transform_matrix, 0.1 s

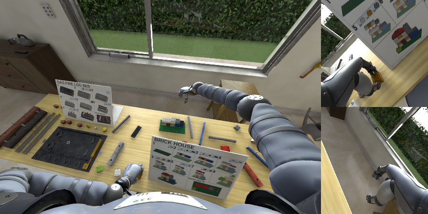R 719 -173 119, 0 1 -100, 94 34 0, 54, tips 15 12 124, 24 81 125, 7 81 125, -10 40 66, -21 39 60. L 220 124 29, 0 0 -100, -92 39 0, 25, tips 15 -27 124, 22 -67 126, 5 -67 124, -10 -40 59, -21 -40 53. Base. Head 0 52. Camera 126 0 766, 62 0 -78, 0 -100 0
right matrix: -0.337 0.941 0.003 0.719 0.941 0.337 0.006 -0.173 0.005 0.005 -1.000 0.119; gripper: 0.054; thumb: 0.015 0.012 0.124; index: 0.024 0.081 0.125; middle: 0.007 0.081 0.125; ring: -0.010 0.040 0.066; little: -0.021 0.039 0.060
left matrix: -0.395 -0.919 0.003 0.220 -0.919 0.395 -0.001 0.124 0.000 -0.003 -1.000 0.029; gripper: 0.025; thumb: 0.015 -0.027 0.124; index: 0.022 -0.067 0.126; middle: 0.005 -0.067 0.124; ring: -0.010 -0.040 0.059; little: -0.021 -0.040 0.053
base: 0.000 0.000 0.000
head: 0.001 0.900

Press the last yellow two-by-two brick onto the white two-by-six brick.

right little: -0.021 0.039 0.059
left matrix: -0.387 -0.922 0.003 0.224 -0.922 0.387 -0.001 0.123 0.000 -0.003 -1.000 0.055; gripper: 0.010; thumb: 0.020 -0.070 0.103; index: 0.020 -0.042 0.116; middle: 0.005 -0.045 0.115; ring: -0.010 -0.041 0.057; little: -0.021 -0.041 0.052
